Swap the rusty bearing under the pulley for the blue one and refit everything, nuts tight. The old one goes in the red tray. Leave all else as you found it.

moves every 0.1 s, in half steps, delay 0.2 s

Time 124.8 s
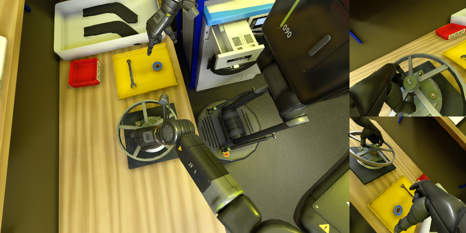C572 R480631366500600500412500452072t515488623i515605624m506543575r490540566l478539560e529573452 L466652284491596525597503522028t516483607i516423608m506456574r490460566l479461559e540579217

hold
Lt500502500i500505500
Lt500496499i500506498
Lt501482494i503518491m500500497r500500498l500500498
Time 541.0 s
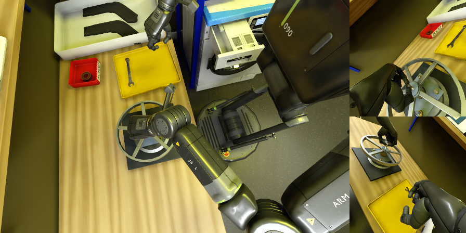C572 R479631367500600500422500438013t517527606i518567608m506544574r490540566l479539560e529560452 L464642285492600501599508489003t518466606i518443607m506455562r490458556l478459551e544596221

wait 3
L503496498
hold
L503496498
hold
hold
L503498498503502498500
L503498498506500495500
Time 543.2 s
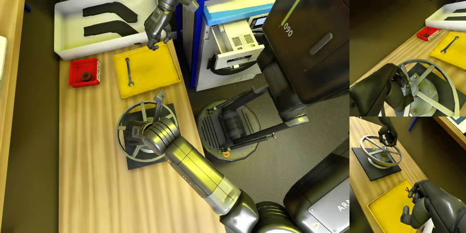C572 R479631367500600500422500438013t517527606i518567608m506544574r490540566l479539560e529560452 L465643286507597522599495490003t518466606i518443607m506455562r490458556l478459551e545596219

hold
L502502499
L500506500
L501510502
L502508499
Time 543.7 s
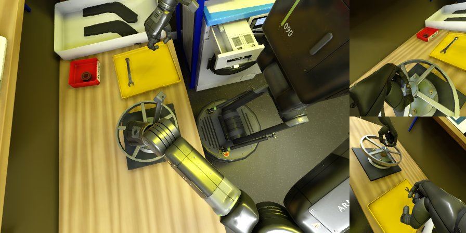C572 R479631367500600500422500438013t517527606i518567608m506544574r490540566l479539560e529560452 L465643286507597523599496489003t518466606i518443607m506455562r490458556l478459551e545596219

L502504499
hold
hold
hold
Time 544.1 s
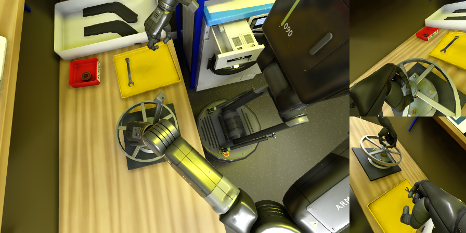C572 R479631367500600500422500438013t517527606i518567608m506544574r490540566l479539560e529560452 L465645286507597523599496489003t518466606i518443607m506455562r490458556l478459551e545597220

L503498498497500502500
L504500499494500505500
L503500500492500506500
L503500500490500507500
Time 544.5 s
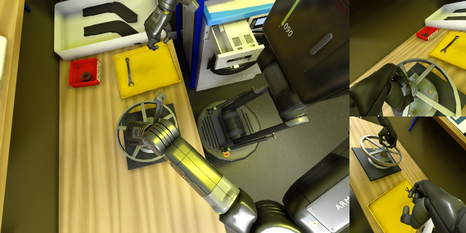C572 R479631367500600500422500438013t517527606i518567608m506544574r490540566l479539560e529560452 L465645286507597523599496489003t518466606i518443607m506455562r490458556l478459551e545597220

L503498500490500507500
L503500500490500507500
L503500500491500504500
L503500500491500504500
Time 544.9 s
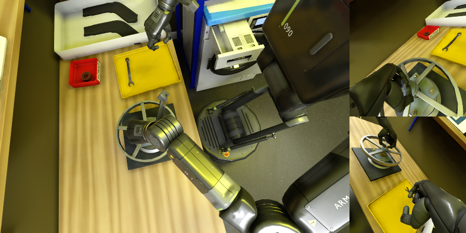C572 R479631367500600500422500438013t517527606i518567608m506544574r490540566l479539560e529560452 L465645286502599516599500490003t518466606i518443607m506455562r490458556l478459551e545597220

L503500500492500506500
L503500500492502506500
hold
L502500499497500502500
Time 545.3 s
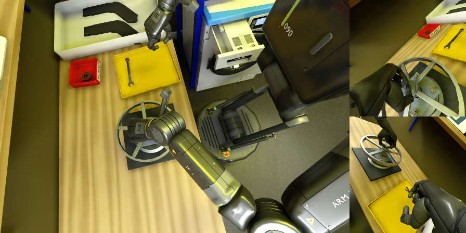C572 R479631367500600500422500438013t517527606i518567608m506544574r490540566l479539560e529560452 L465646286498600510599503490003t517466606i518443608m506455562r490458556l478459551e545597221

hold
hold
hold
Lt500498499i500502499
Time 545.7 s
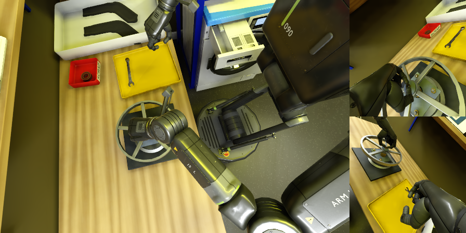C572 R479631367500600500422500438013t517527606i518567608m506544574r490540566l479539560e529560452 L465646286496600507599504489003t518466606i518442608m506455562r490458556l478459551e545598221

Lt500500501i500501500
Lt500501500i500499500
Lt500502500i500498500
Lt500503500i500497500
Lt500503500i499497500
Lt500501500i499496500m500501503r500501502l500501501
Lm500502507r500501504l501503503
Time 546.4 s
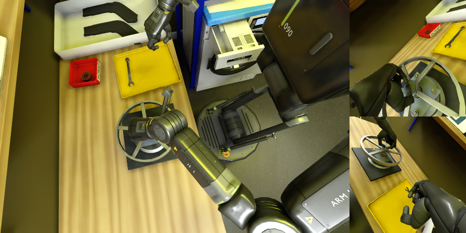C572 R479631367500600500422500438013t517527606i518567608m506544574r490540566l479539560e529560452 L464646286496600507599504489007t517469606i518440608m506455562r490458556l478459551e545598221

Lm500502507l500502505
Lm500500507r500501506
Lm500500505l500500502
Lm500500502r500500504l501500502
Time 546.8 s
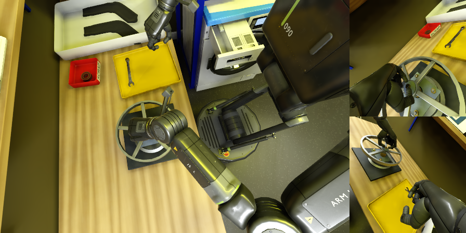C572 R479631367500600500422500438013t517527606i518567608m506544574r490540566l479539560e529560452 L464646286496600507599504489008t517469606i518437608m506457570r490459560l478461555e545598221

Lm500500502r500500502
Lr500500502l500500502
L503498498497500502500l500500502
L503500498494500505500
L505502496492500506500e497496500
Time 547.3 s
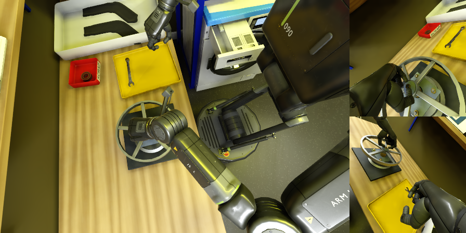C572 R479631367500600500422500438013t517527606i518567608m506544574r490540566l479539560e529560452 L464646286496600507599504489008t517469606i518436608m506457574r490460565l479461558e545598221

L503500500492502506500
L494498515494502505500
L485498524
L481500491
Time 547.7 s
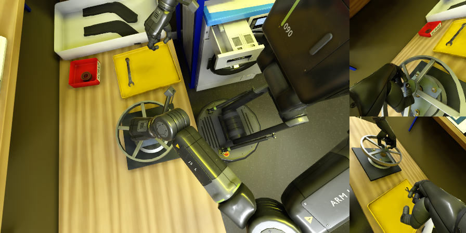C572 R479631367500600500422500438013t517527606i518567608m506544574r490540566l479539560e529560452 L465647285493600502599507489008t517469606i518436608m506457574r490460566l479461559e544597221

L487498452
L514498445500498500500
L537500460t494497499
L539500509t494497498
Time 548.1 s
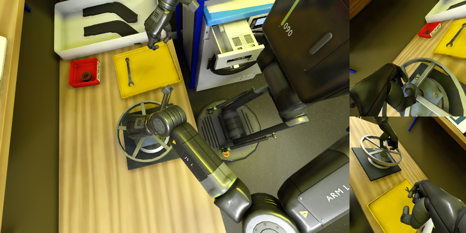C572 R479631368500600500422500438013t517527606i518567608m506544574r490540566l479539560e529560452 L462646287492600501599508487010t523471607i518436608m506457574r490460566l479461559e543597222

L524500552t499499500
L489498553e468504534
L466500535i501505498e468496531
L460498480e488486504
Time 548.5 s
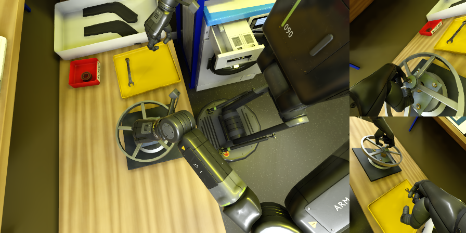C572 R479631366500600500422500438013t517527606i518567608m506544574r490540566l479539560e529560451 L467646284492600500599508490009t517469606i517432609m506457574r490460566l479461559e546598220

L478496444
L514498442
L537498460t495496498
L542502516t497496498
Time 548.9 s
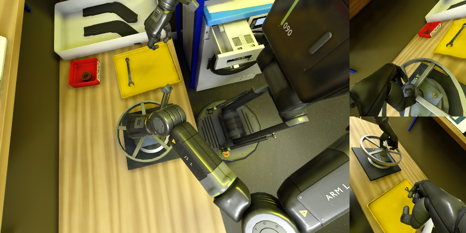C572 R479631368500600500422500438013t517527606i518567608m506544574r490540566l479539560e529560452 L462647288493600501599507488009t520471607i518437608m506457574r490460566l479461559e543597222

L525500554
L489498556t500501500
L467500542t500501500
L461500481
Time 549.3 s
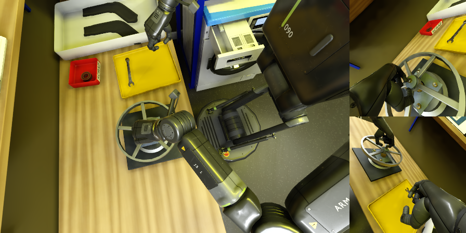C572 R479631366500600500422500438013t517527606i518567608m506544574r490540566l479539560e529560451 L467647283492600500599508490007t517469606i518436608m506457574r490460566l479461559e546598220

L480496445e511482477
L514498442
L538500457t494498500
L539504499t493497499
